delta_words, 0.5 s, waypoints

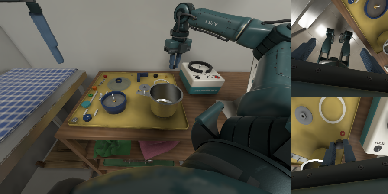R 143 242 504, -1 100 0, 93 1 37, 20. L -211 74 161, 0 100 0, 82 0 57, 110. Base. Head -35 42. Camera 1182, 0 67 74, 100 0 0

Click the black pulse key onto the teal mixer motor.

R right 0 close 10 L right 0 tipaway 0 B453447447
